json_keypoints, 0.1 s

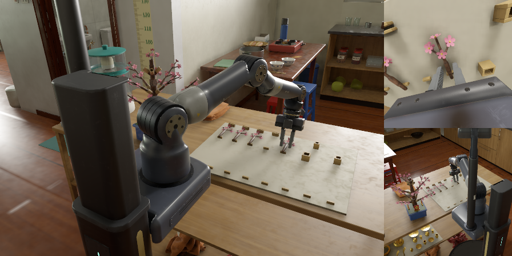R 628 -212 795, -26 0 -97, 2 -100 0, 25. Base. Camera -543 -474 1449, 76 48 -44, 52 -85 -3
{"arm": {"points": [659.5, -211.8, 911.2, 627.7, -189.7, 795.3, 628.6, -235.1, 795.3]}, "base": [0.0, 0.0, 0.000]}

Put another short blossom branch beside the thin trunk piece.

{"arm": {"points": [659.4, -211.5, 901.8, 627.8, -189.4, 786.0, 628.7, -234.8, 786.0]}, "base": [0.1, 0.1, 0.000]}
